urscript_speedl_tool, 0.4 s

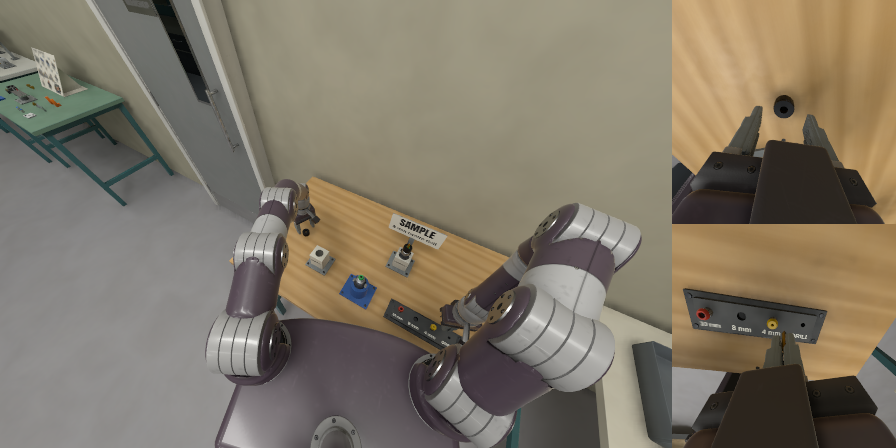R 358 775 177, 1 100 0, 98 -1 -19, 7. L -141 825 610, 0 100 -1, 83 1 55, 60. Base. Camera 878, 0 80 61, 100 0 0

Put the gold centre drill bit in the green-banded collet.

speedl(in_tool([0.073, -0.217, -0.079, 0.00, 0.00, 0.00]), a=5) # right
rq_move(254) # right
speedl(in_tool([0.002, -0.001, 0.001, 0.00, 0.00, 0.00]), a=5) # left
rq_move(93) # left
set_base([0.000, 0.000, 0.000])
